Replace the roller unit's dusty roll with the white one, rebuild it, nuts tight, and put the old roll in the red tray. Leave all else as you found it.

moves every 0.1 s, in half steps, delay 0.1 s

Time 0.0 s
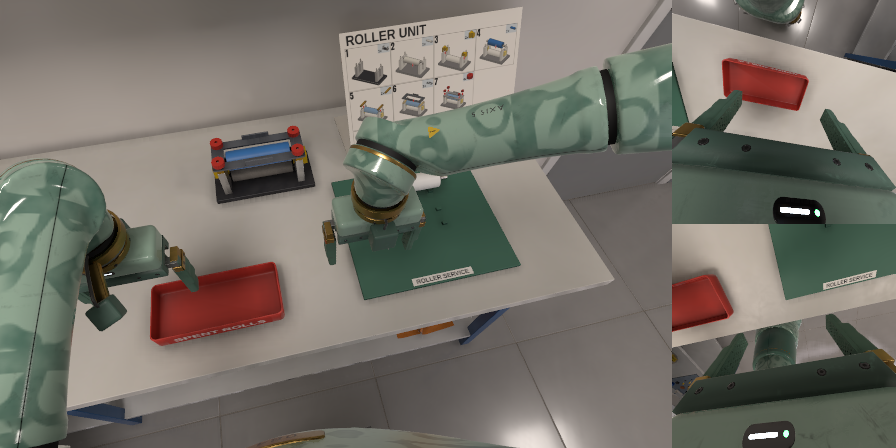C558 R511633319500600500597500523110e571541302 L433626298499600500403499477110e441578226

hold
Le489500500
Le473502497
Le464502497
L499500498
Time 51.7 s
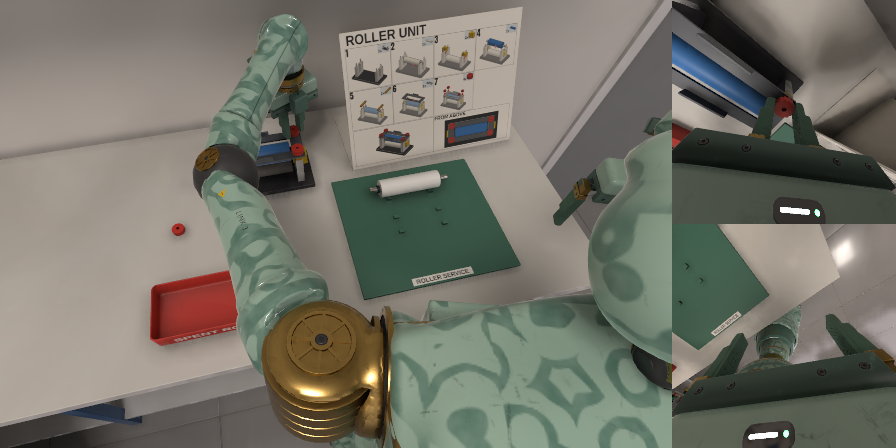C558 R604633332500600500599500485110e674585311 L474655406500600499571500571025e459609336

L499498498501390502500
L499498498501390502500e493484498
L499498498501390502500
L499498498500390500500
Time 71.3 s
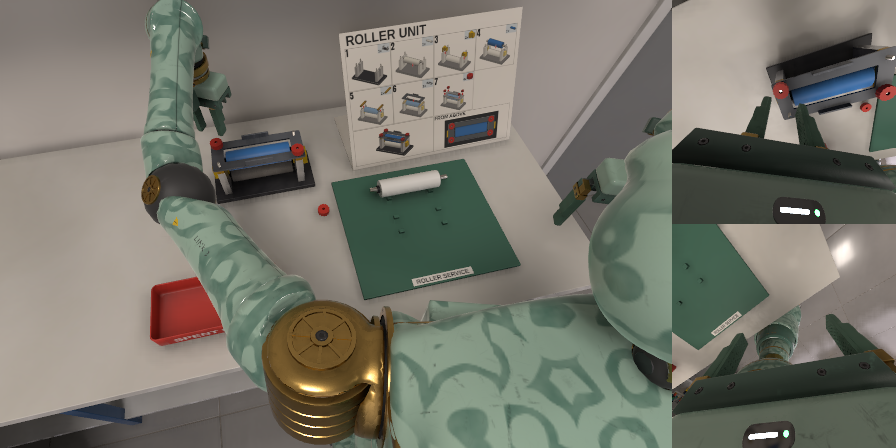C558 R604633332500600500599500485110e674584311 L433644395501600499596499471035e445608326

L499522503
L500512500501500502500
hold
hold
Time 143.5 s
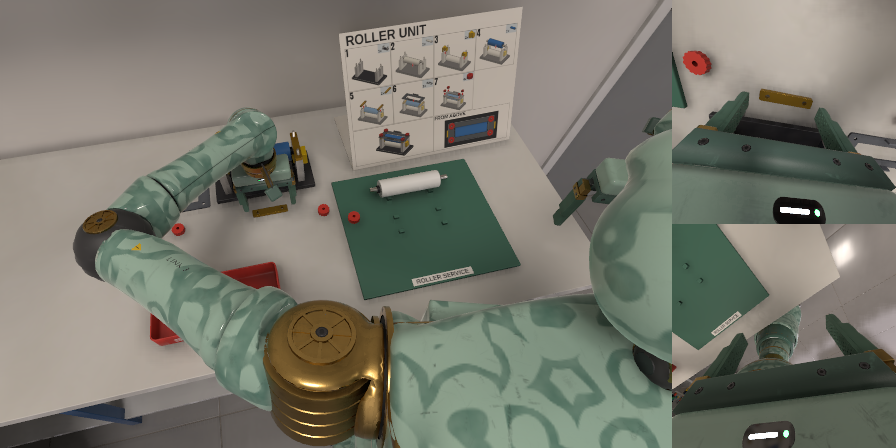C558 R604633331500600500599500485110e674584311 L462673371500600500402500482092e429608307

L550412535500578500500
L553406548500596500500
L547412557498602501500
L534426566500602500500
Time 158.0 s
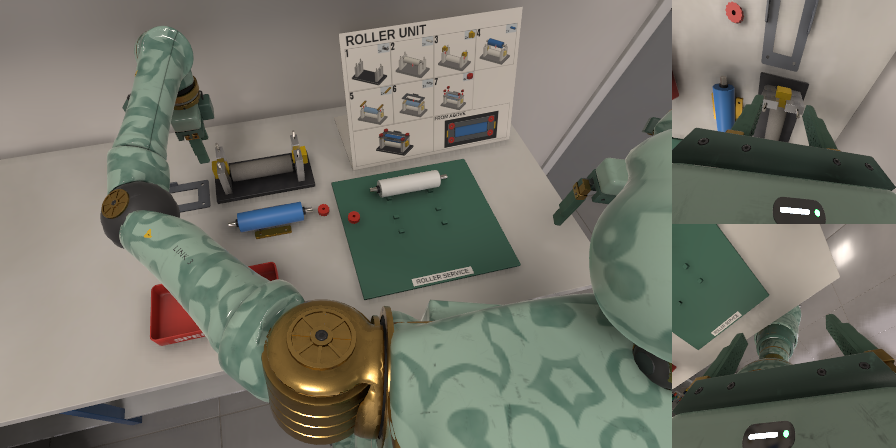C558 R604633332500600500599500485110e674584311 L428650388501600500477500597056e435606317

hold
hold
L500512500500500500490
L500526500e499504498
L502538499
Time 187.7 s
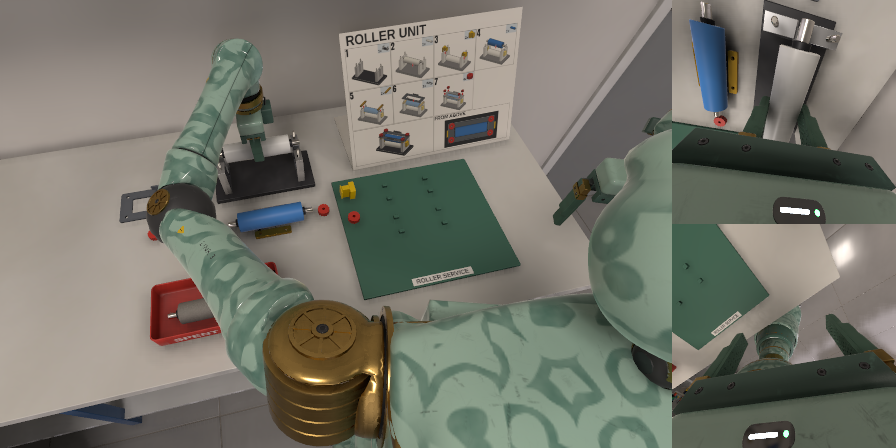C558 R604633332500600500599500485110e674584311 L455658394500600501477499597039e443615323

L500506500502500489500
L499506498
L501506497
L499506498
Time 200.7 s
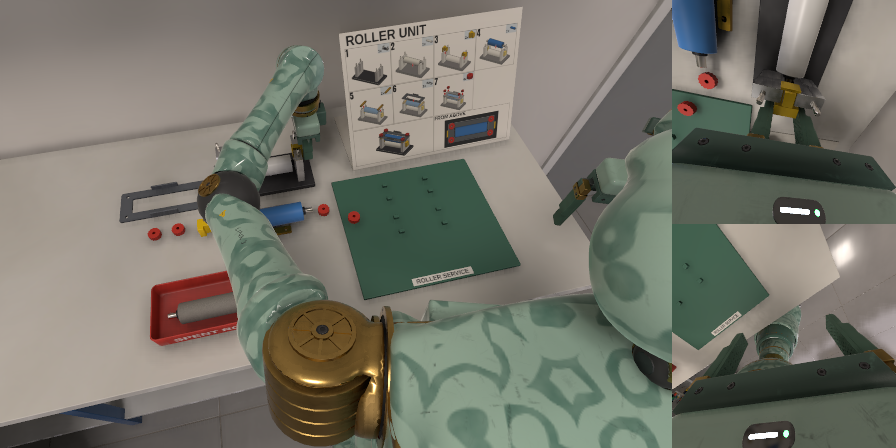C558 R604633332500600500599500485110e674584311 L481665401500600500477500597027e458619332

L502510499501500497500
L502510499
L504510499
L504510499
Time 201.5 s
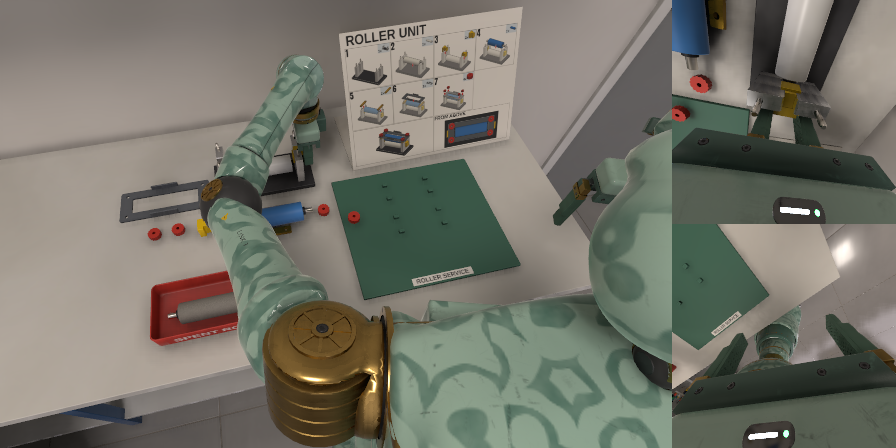C558 R604633332500600500599500485110e674584311 L481669401500600501477499597027e458621332

hold
hold
L500500500500500500500
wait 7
L500500500500500500519
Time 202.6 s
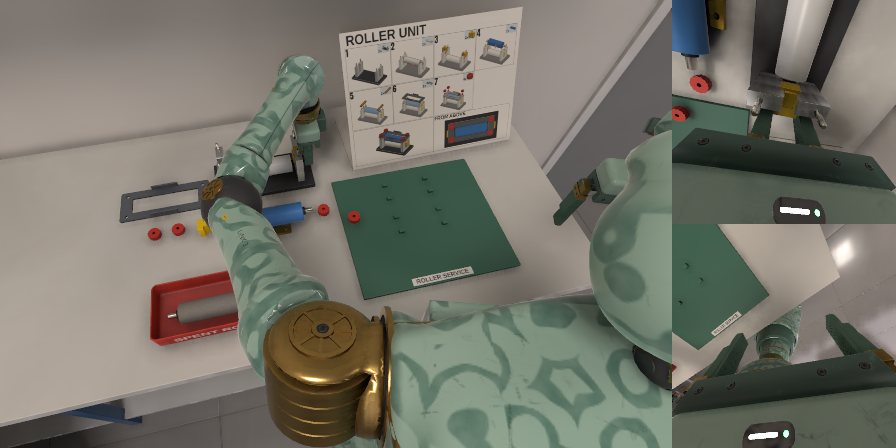C558 R604633332500600500599500485110e674584311 L481669401500600501477499597027e458621332

hold
hold
L499498498
L499494498
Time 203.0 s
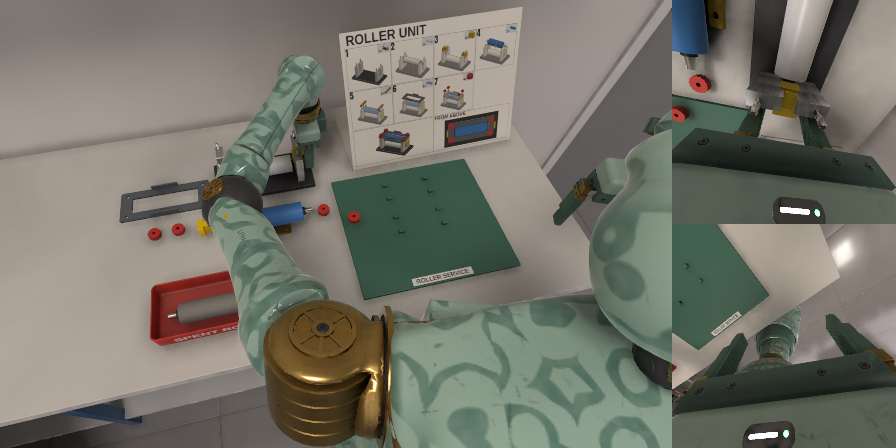C558 R604633332500600500599500485110e674584311 L481670401500600501477499597046e459621332

L502482499501500497500
L504466499
L502442499
L497418497
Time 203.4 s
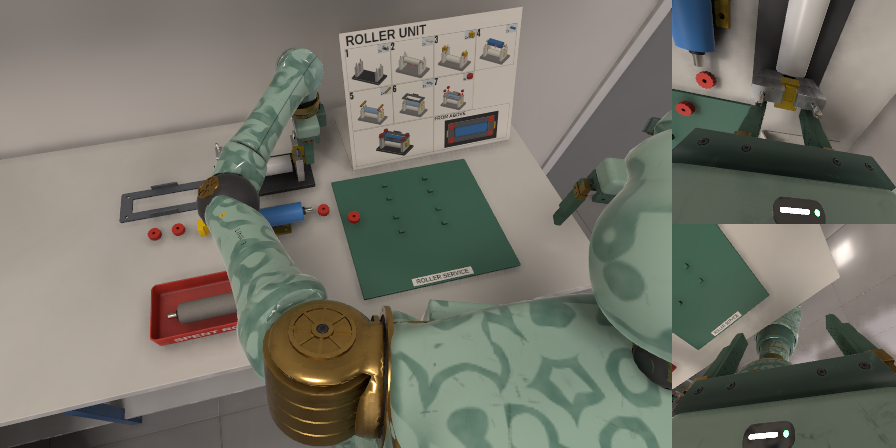C558 R604633332500600500599500485110e674584311 L481664401501600501477499597046e458620332

L488402490
L470404477498500501500
L436442452
L408488428
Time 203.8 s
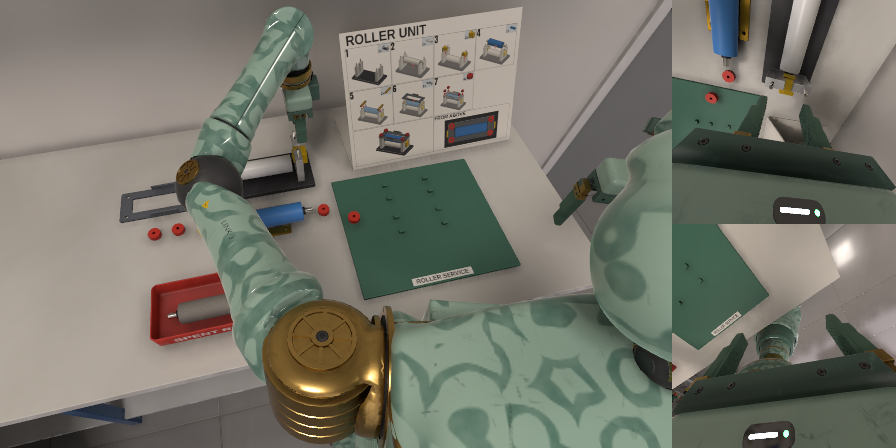C558 R604633332500600500599500485110e674584311 L477645397501600502477499597046e453610332

L396522420497502499500
L396534420
L399540421
L399540421
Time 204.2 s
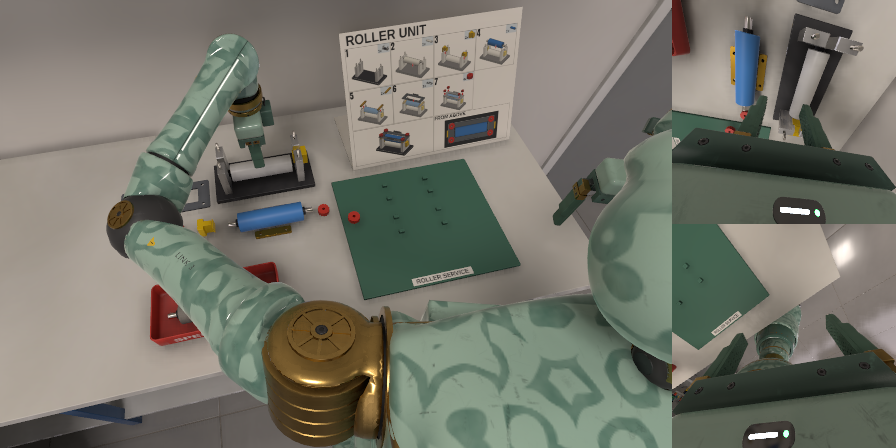C558 R604633332500600500599500485110e674584311 L455649381501600501477499597046e435610315

L402540422
L405538425498500501500
L417534435
L431534447
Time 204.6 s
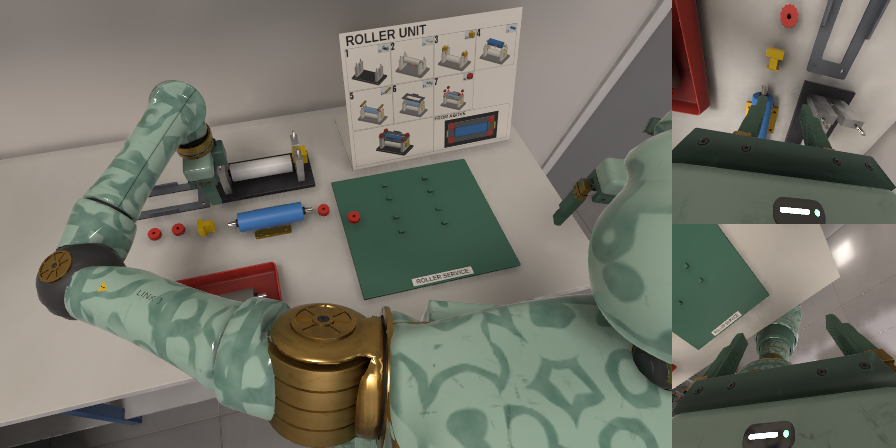C558 R604633331500600500599500485110e674584311 L434658365501600501478500597046e423608295

L448538458
L463538469
L481534484
L493528492
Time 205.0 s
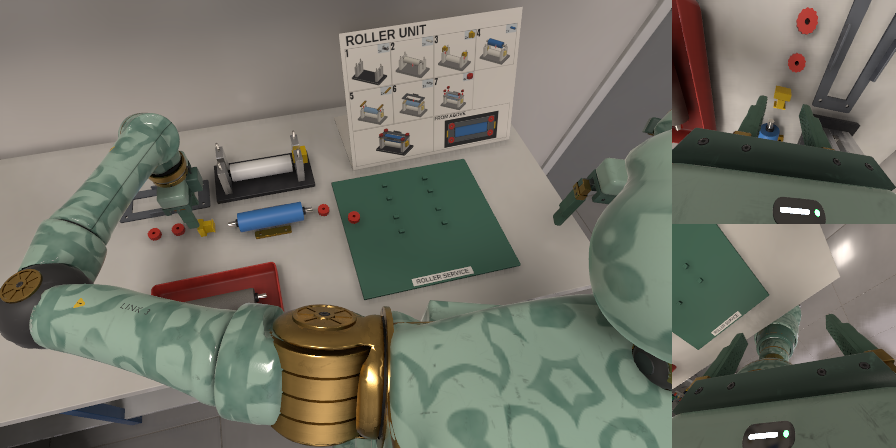C558 R604633331500600500599500485110e674584311 L424666357501600500478500597046e419602285

L499514498
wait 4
L499500498
hold
L500510500500502500500
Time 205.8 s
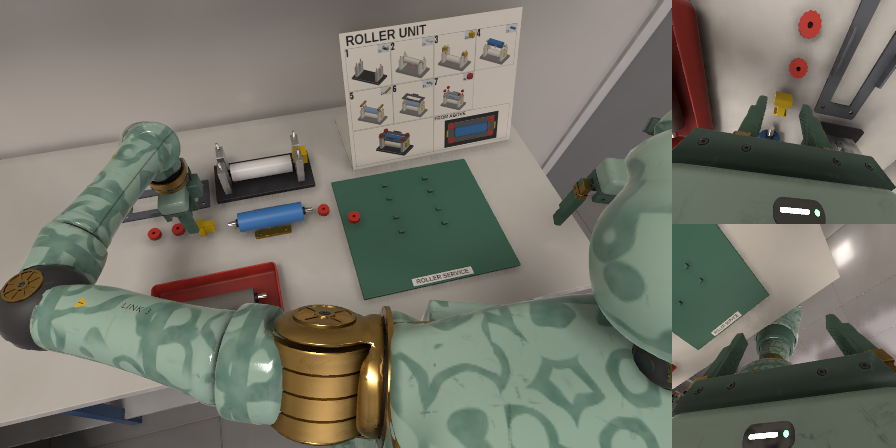C558 R604633332500600500599500485110e674584311 L423669356501600500478500597046e419603285

L500524500
L500536500
L500540500
L499536498
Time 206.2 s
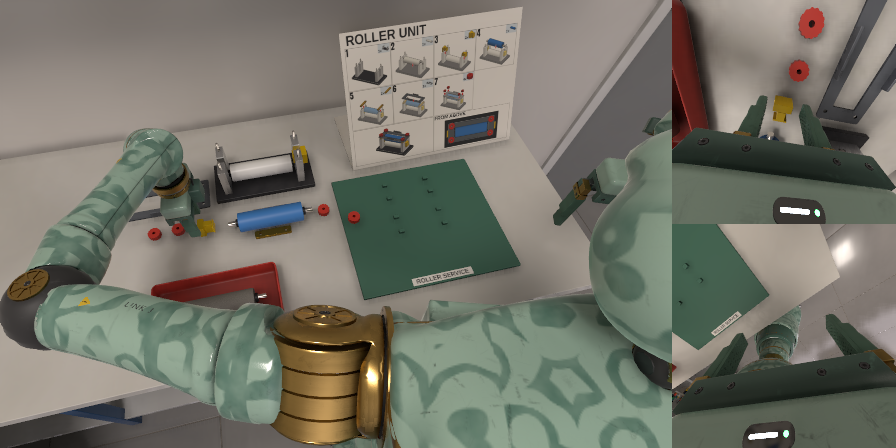C558 R604633332500600500599500485110e674584311 L423674357501600500478500598046e419605286

L501528497501502502500
L502516499
L500506500500500500500
hold
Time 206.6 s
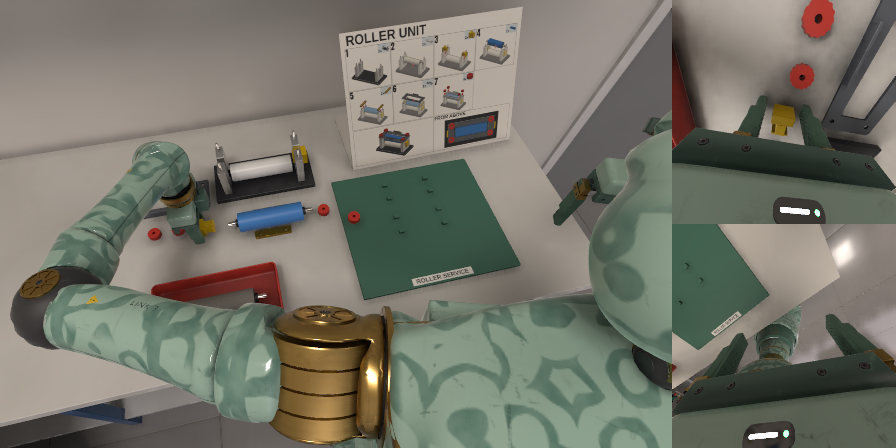C558 R604633332500600500599500485110e674584311 L423680356500600500479500598046e420607286

hold
L502498499500500500460
L502498499500500500460
L499500498500500500460
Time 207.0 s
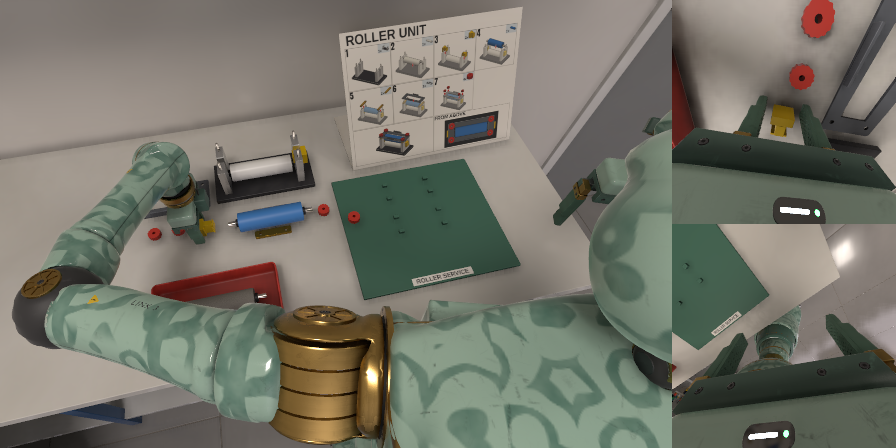C558 R604633332500600500599500485110e674584311 L423680357500600500479500598044e420607287

L499500498500500500490
L499500498500500500490
L500490500500500500490
L499474503
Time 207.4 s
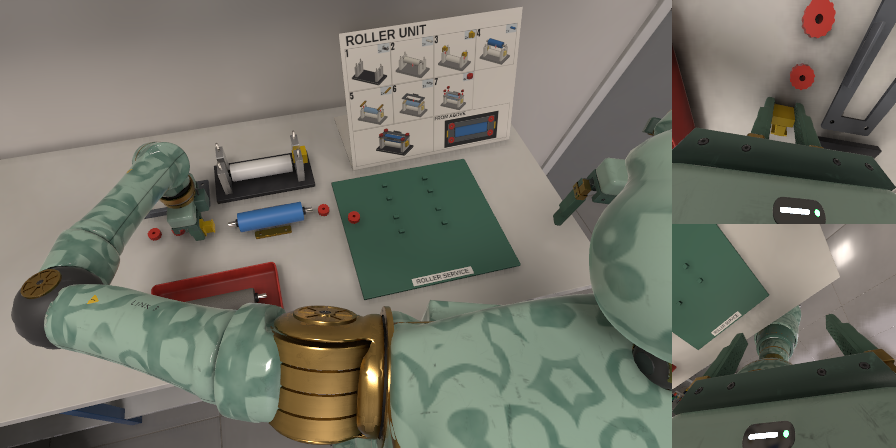C558 R604633332500600500599500485110e674584311 L423680356500600500479500598027e420607287

L496456512
L491442527
L486428546
L481418563500498500500
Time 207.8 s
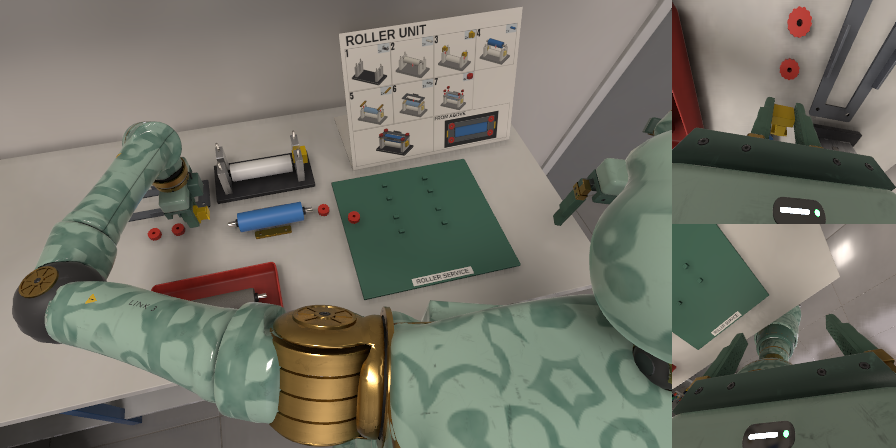C558 R604633331500600500599500485110e674584311 L422670361500600500479500598027e420606288

L488420575501498502500
L504424582
L524440579501498502500
L538460571
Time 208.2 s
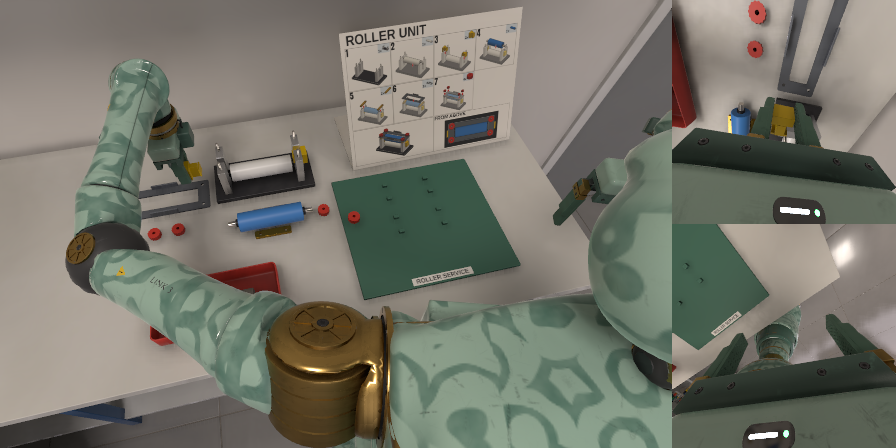C558 R604633332500600500599500485110e674584311 L421653377501600500478500598027e427610303

L539488556501498504500
L530518538
L517532521
L505532507
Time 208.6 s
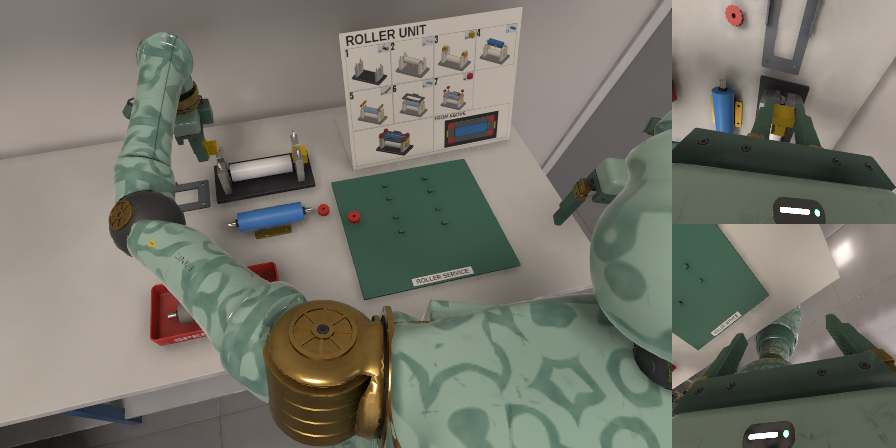C558 R604633332500600500599500485110e674584311 L428653387500600500477500597027e435610316

L500520500
L501508497
hold
hold
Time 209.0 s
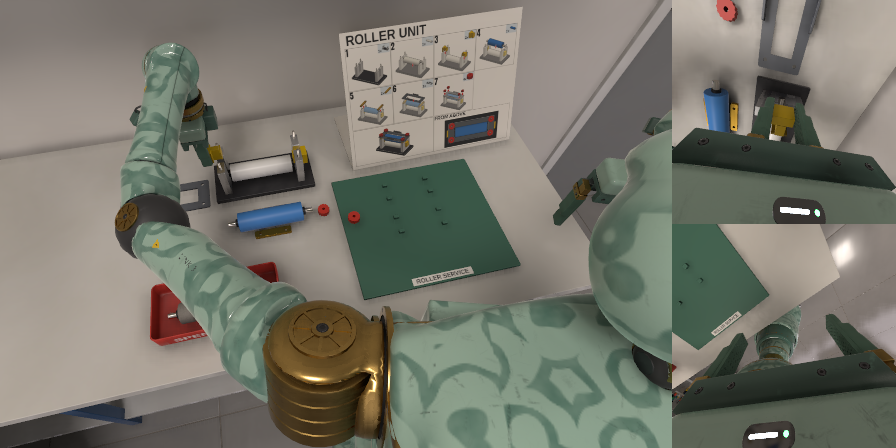C558 R604633332500600500599500485110e674584311 L428657388500600500477499597027e436612316

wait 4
L500504500
L500508500501500497500
L500510500
L499508498
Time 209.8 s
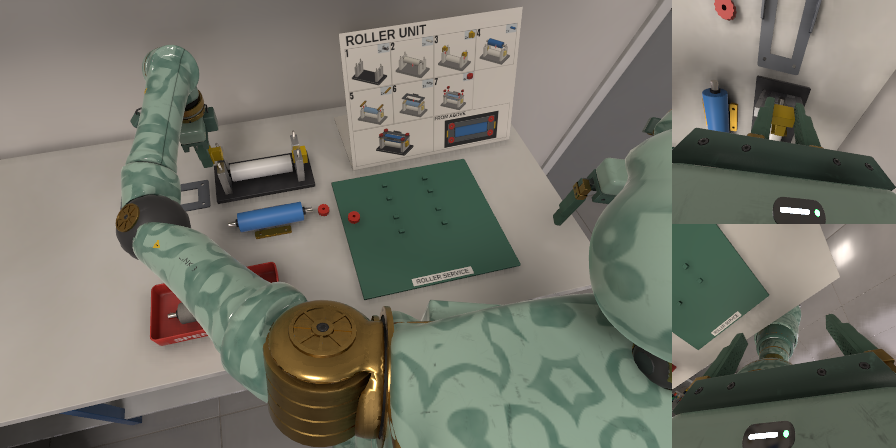C558 R604633332500600500599500485110e674584311 L428658388501600501477499597027e436613316

L499506498
hold
L504500500
L506500500
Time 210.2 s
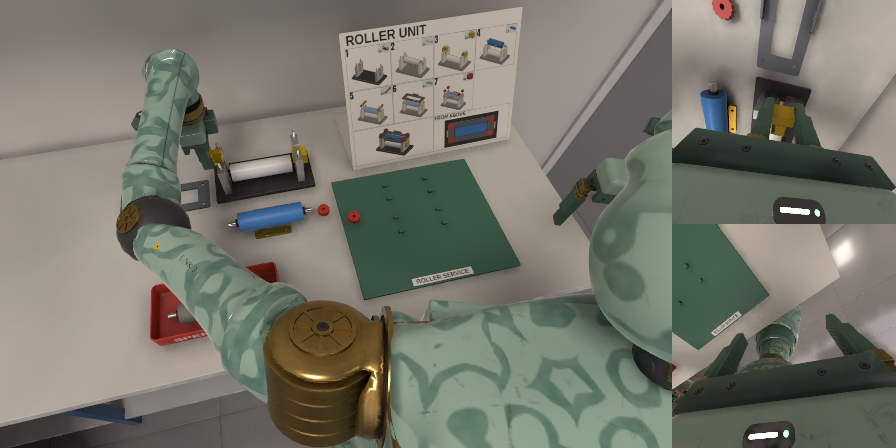C558 R604633332500600500599500485110e674584311 L428659388501600501477499597027e436613316

L504502499
hold
L500504500
L498506501
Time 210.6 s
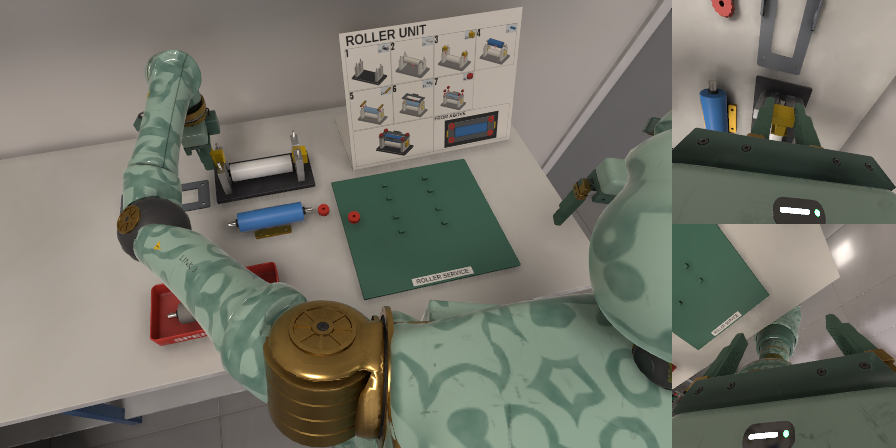C558 R604633332500600500599500485110e674584311 L429660388501600501477499597027e436614316

L499508498
L499508498
L497510499
L497512499
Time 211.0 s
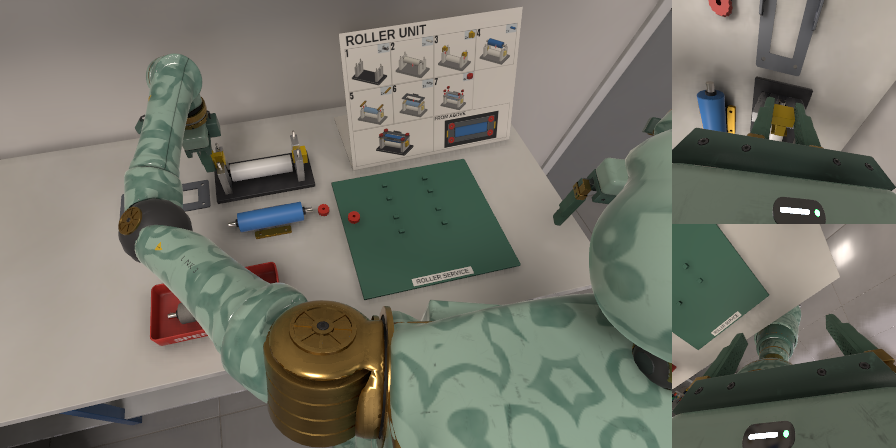C558 R604633332500600500599500485110e674584311 L429662388501600501477499597027e437614316

L499512498
L499510498499500503500
L497510499
L497510499
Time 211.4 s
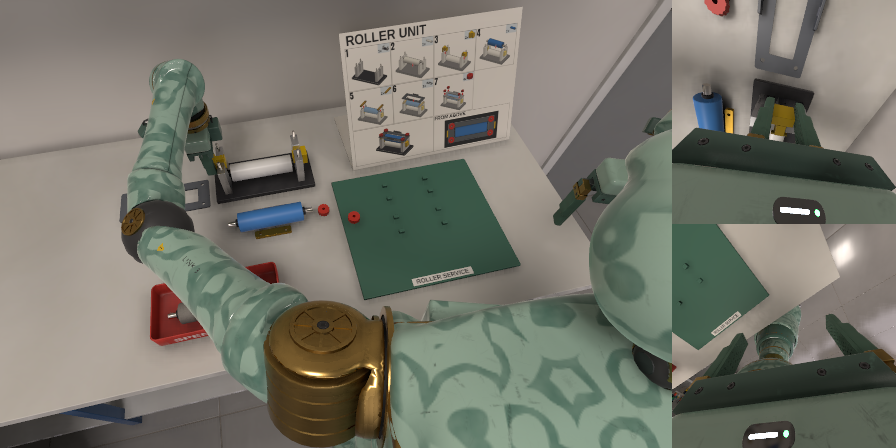C558 R604633332500600500599500485110e674584311 L429664388500600500477500597027e437615316

L497510499
L497510499
L497510497
L497510497501500502500
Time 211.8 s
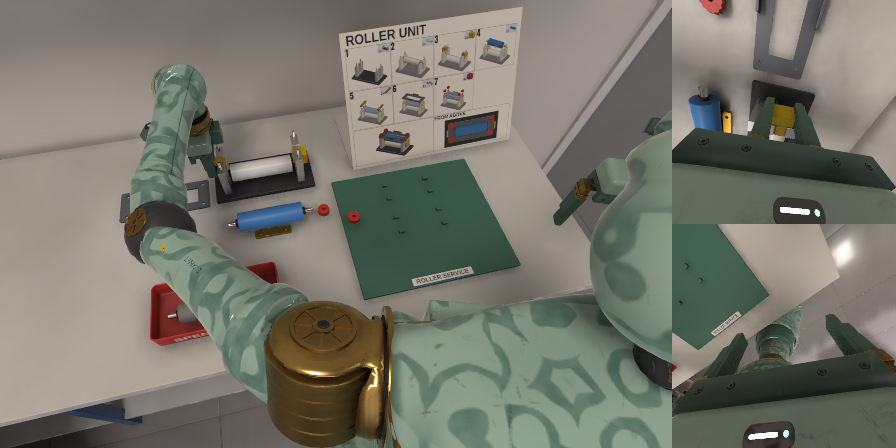C558 R604633332500600500599500485110e674584311 L428667388500600500477500597027e437616316

L495510498
L495510498
L497510497
L497510497
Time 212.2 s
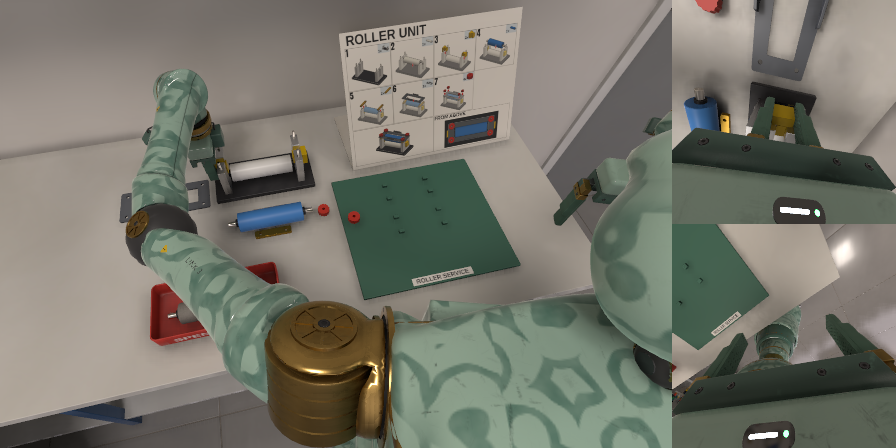C558 R604633332500600500599500485110e674584311 L429669388500600501477499597027e437617316

hold
hold
L500500500500500500500
hold
hold
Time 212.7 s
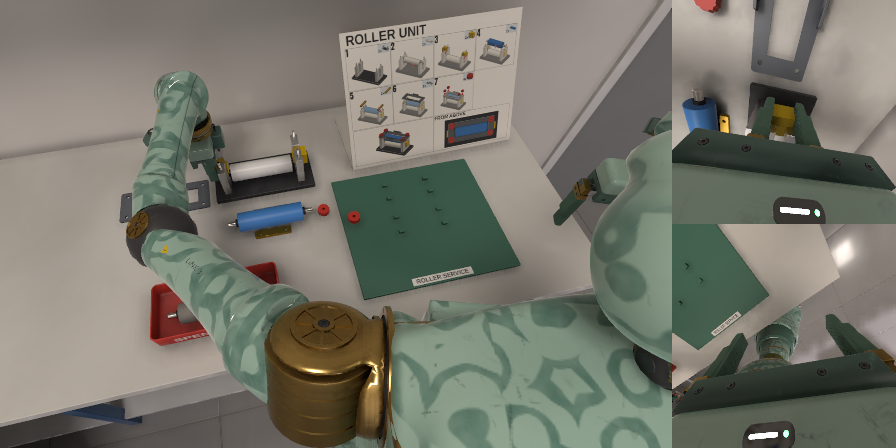C558 R604633332500600500599500485110e674584311 L429669388500600501477499597027e437618316

hold
hold
L499500498500500500519
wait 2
L500498500
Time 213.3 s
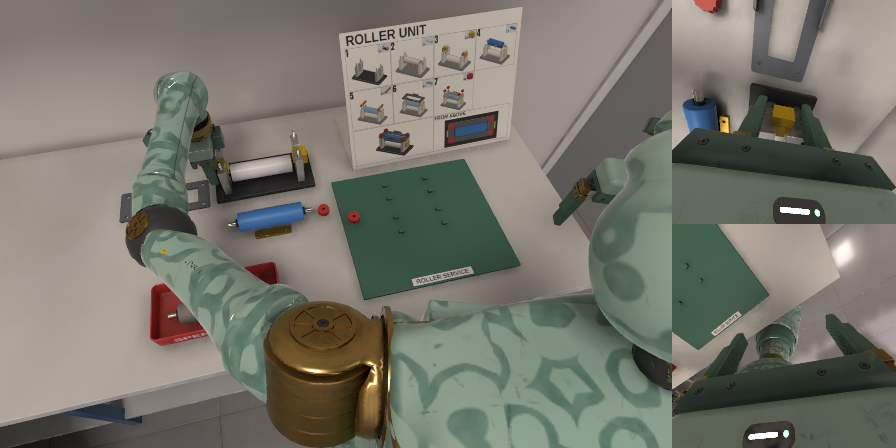C558 R604633332500600500599500485110e674584311 L428670388500600501477499597046e437618316

L500492500
L497478499499500503500
L497458499
L499436498
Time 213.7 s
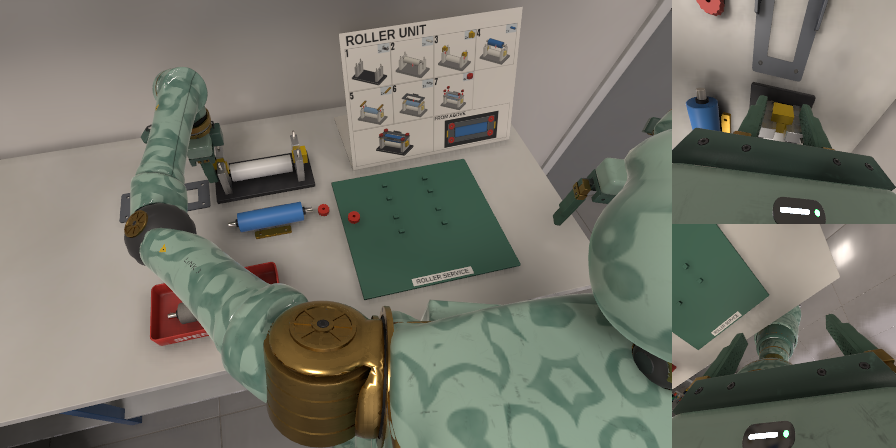C558 R604633332500600500599500485110e674584311 L428666388499600500477499597046e437617316

L503418497
L512404491
L532422477
L565478452
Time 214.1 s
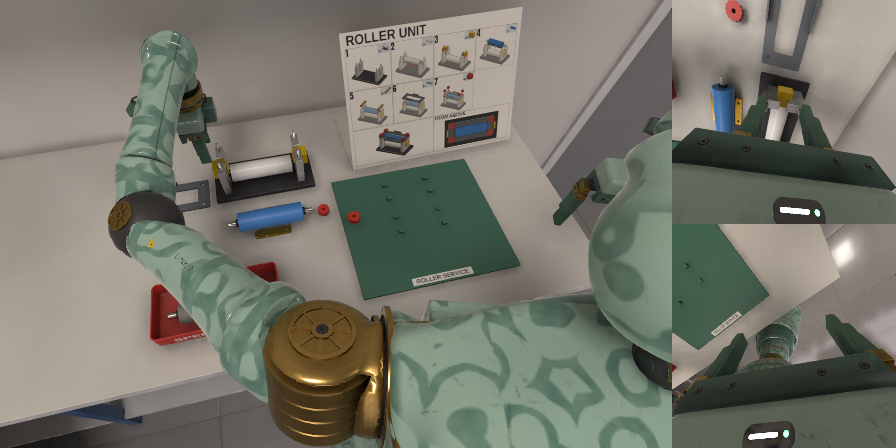C558 R604633332500600500599500485110e674584311 L430648387499600501477499597046e435610316

L586528435
L588554434497500497500
L580558441
L570554448
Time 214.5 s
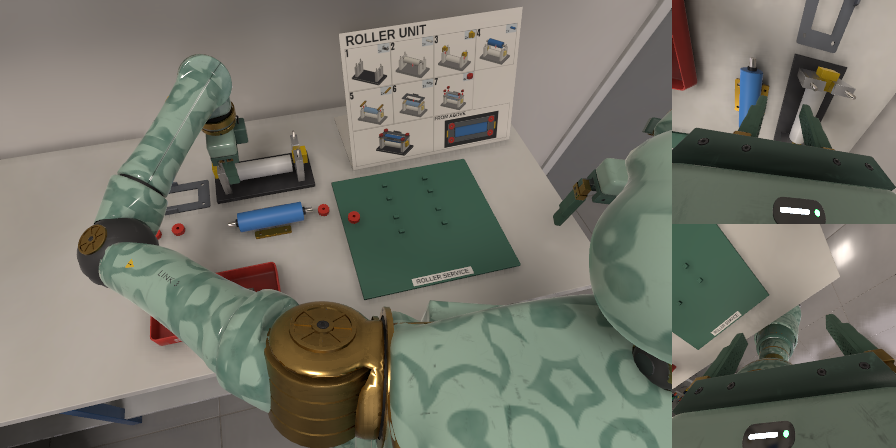C558 R604633331500600500599500485110e674584311 L447654374498600501477499597046e429611306

L560548456499500496500
L550540462
L540530470
L528522479
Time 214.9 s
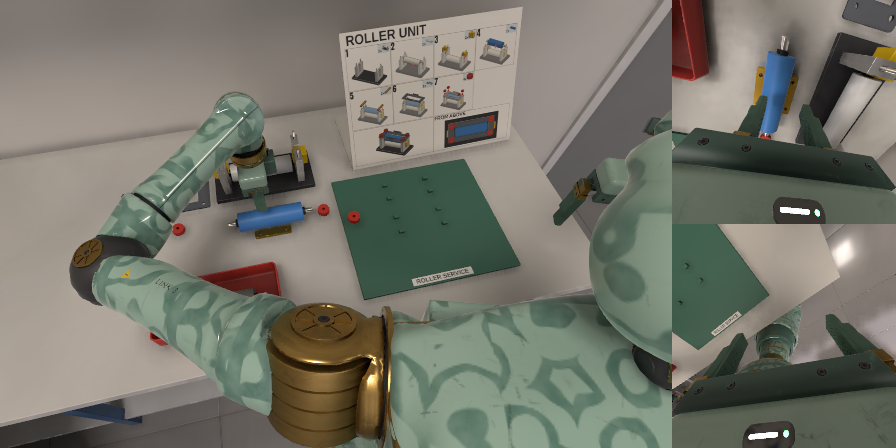C558 R604633332500600500599500485110e674584311 L459664366499600501477499597046e427613301

L520516486
hold
hold
hold
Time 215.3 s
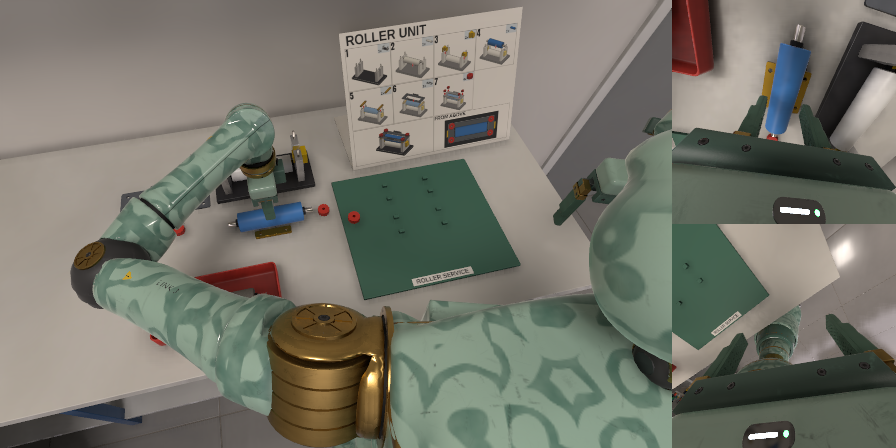C558 R604633332500600500599500485110e674584311 L462666363500600500477500597046e427614300

hold
hold
L499500498500500500512
hold
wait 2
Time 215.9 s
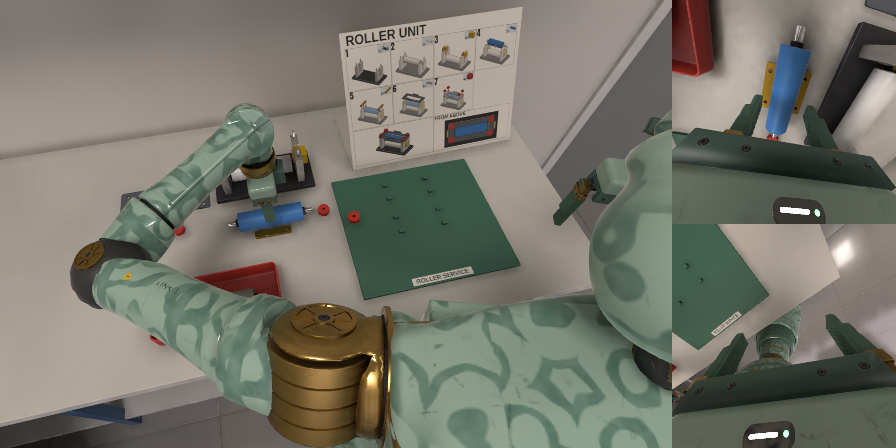C558 R604633332500600500599500485110e674584311 L462666363500600500477500597058e426614300

L500504500
L500514500
L502526499
L500534500
L499536498
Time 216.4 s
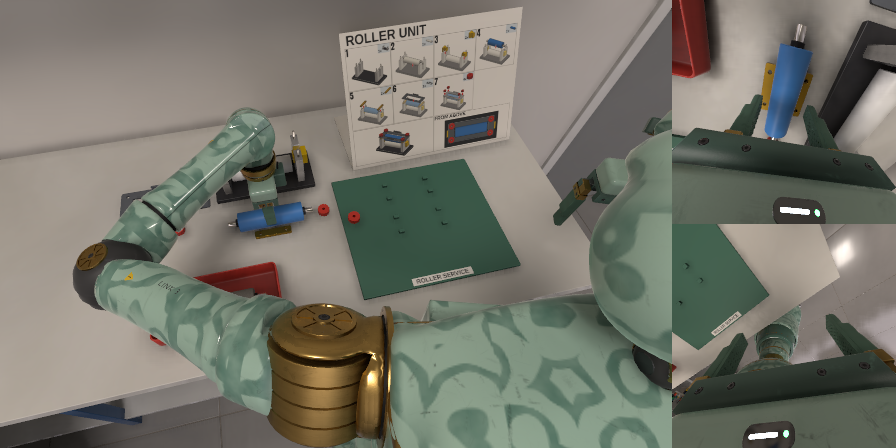C558 R604633332500600500599500485110e674584311 L462670363500600500477500597058e427616300

L499532498
L500524500
L500520500
L499514498
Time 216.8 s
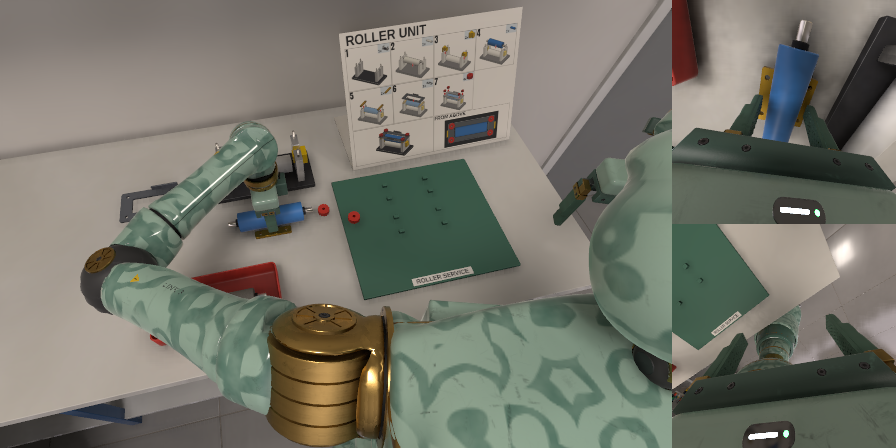C558 R604633332500600500599500485110e674584311 L462677363500600500477500597058e428618300

hold
hold
hold
L502498499500500500460
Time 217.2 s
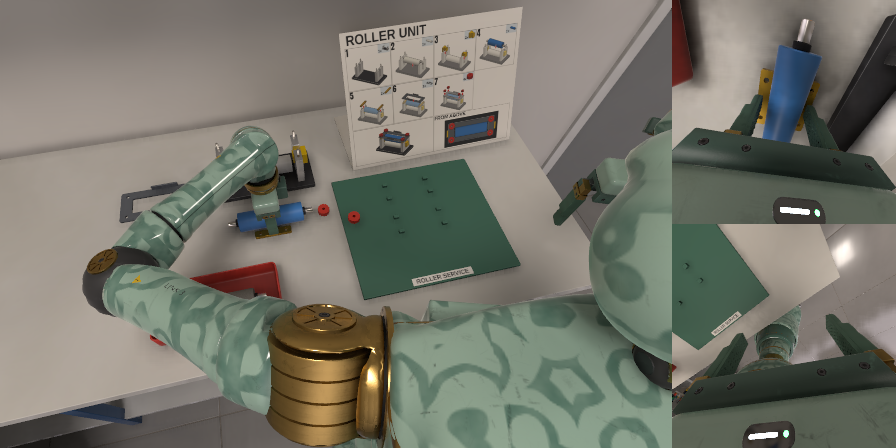C558 R604633332500600500599500485110e674584311 L462679363500600500477500597058e428619300

L502498499500500500460
L500500500500500500460
L500500500500500500490
L500492500500500500490
L500478500500500500490
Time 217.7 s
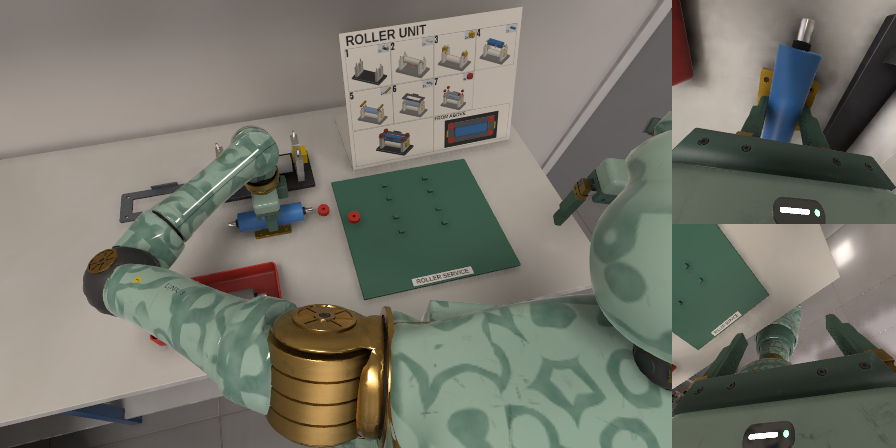C558 R604633331500600500599500485110e674584311 L462678363500600500477500597042e428619300

L499456503
L499436509
L493424526
L485420555
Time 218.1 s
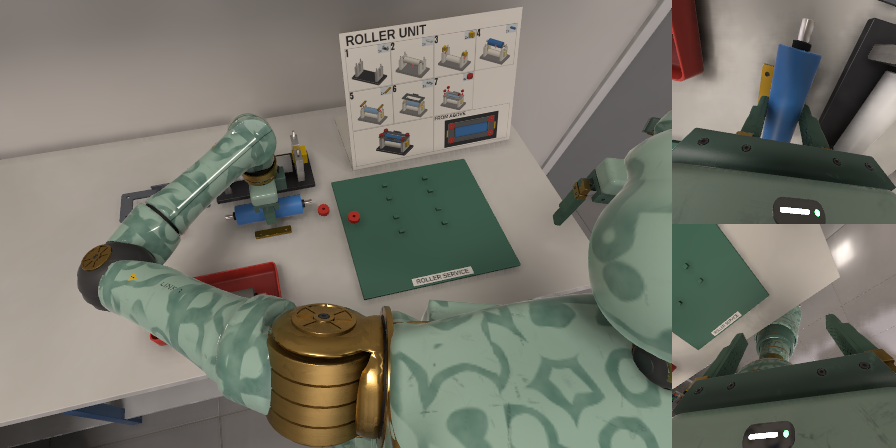C558 R604633332500600500599500485110e674584311 L462670364500600500477500597042e427616301

L481422578
L479430591
L479442591503500501500
L479460585
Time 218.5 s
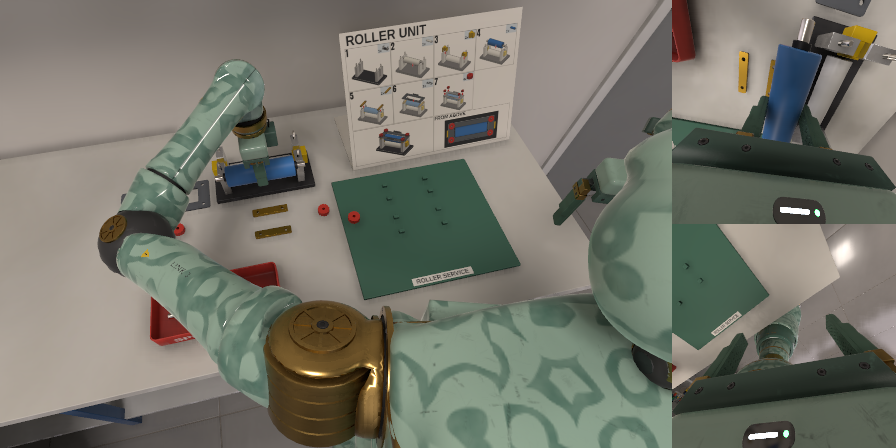C558 R604633332500600500599500485110e674584311 L458654379501600499477501597042e434613313

L483488567
L491520538
L496538517
L500536504
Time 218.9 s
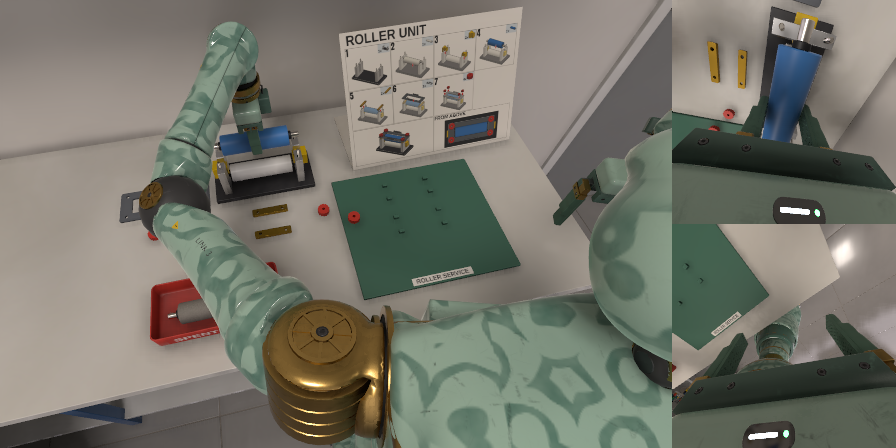C558 R604633332500600500599500485110e674584311 L455652393501600500477501597042e443612324

L499524498
hold
L499500498
hold
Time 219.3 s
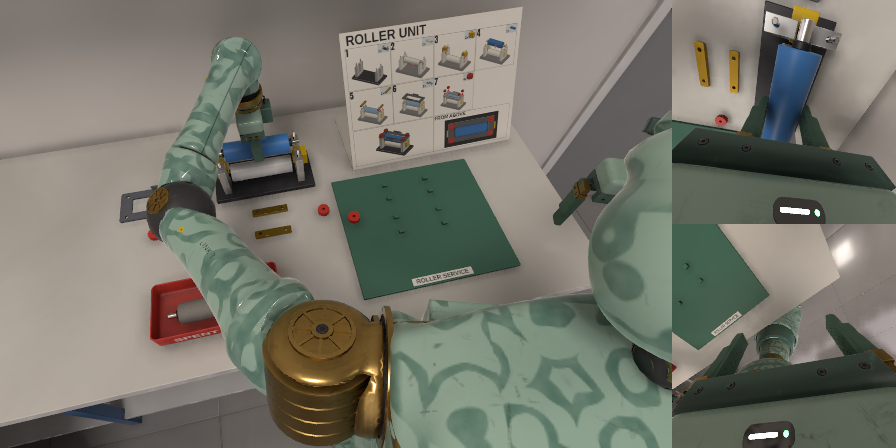C558 R604633332500600500599500485110e674584311 L454657394500600500477500597042e444615323

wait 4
L502500499501500497500
L503502501502500495500
L503504501503500492500
L502506499
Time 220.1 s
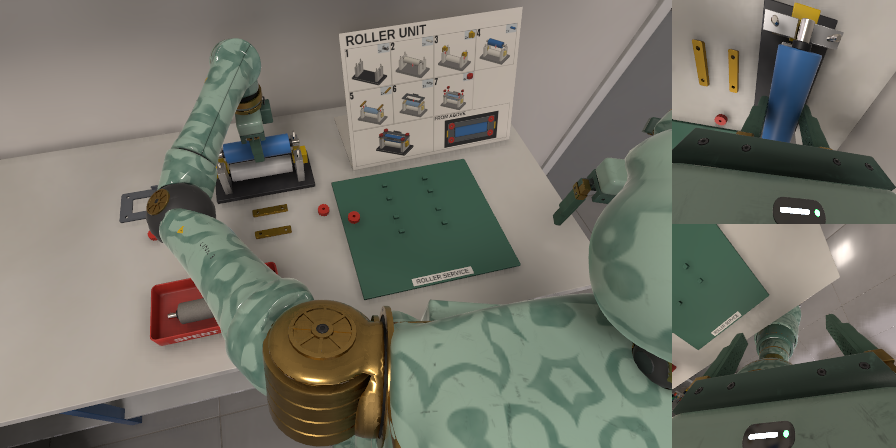C558 R604633332500600500599500485110e674584311 L455658394502600501477499597042e443615323

L499508498
L499508498
L499508498
L501504497
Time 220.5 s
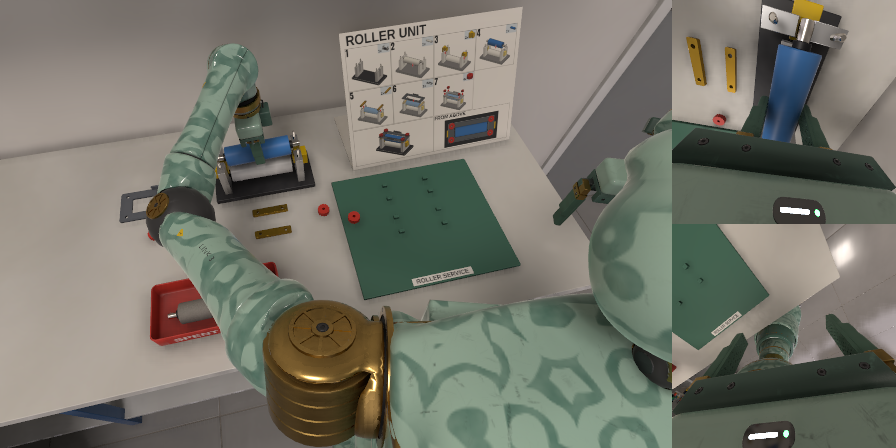C558 R604633332500600500599500485110e674584311 L455660394504600502477499597042e443616322

L499502498
L497500499
L497500499
L499500498499500503500
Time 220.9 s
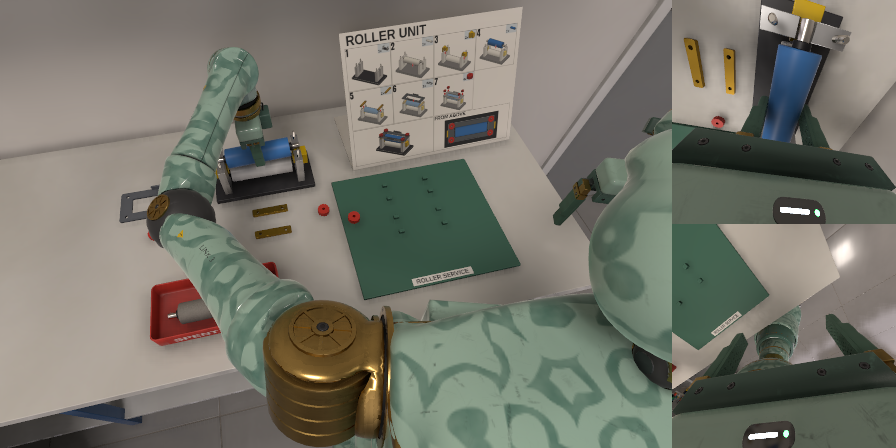C558 R604633332500600500599500485110e674584311 L454661394504600502477499597042e443617322

L499502498498500505500
L499502498500500504500
L502502499500500504500
hold
